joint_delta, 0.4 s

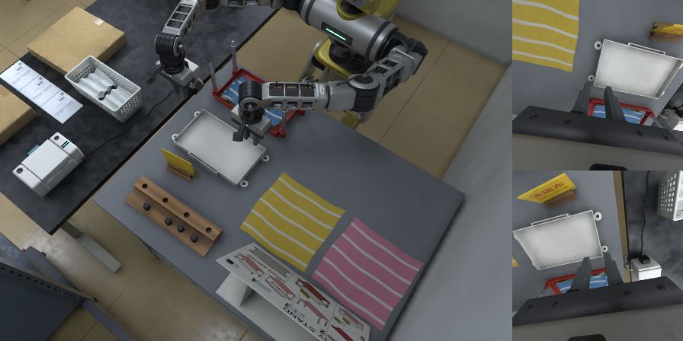R joints 105 38 -94 64 -82 99 -157, 553 -280 212, 1 0 -100, 6 -100 0, 25. L joints 109 2 -103 53 112 -92 53, 535 6 210, 0 0 -100, 6 -100 0, 25. Torso joints 334. Base. Camera 1001 428 1236, -34 -30 -89, -65 76 -1

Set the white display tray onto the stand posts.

R452515492528482448510500 L454511490532469546517500 B500500500
